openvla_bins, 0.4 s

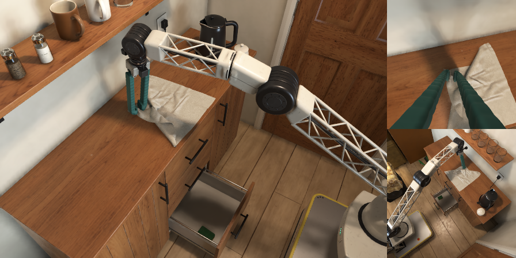R -260 -104 1452, -16 51 85, 77 -47 43, 18. Camera 1822, 3 -65 -76

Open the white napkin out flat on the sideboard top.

128 128 128 127 127 129 12
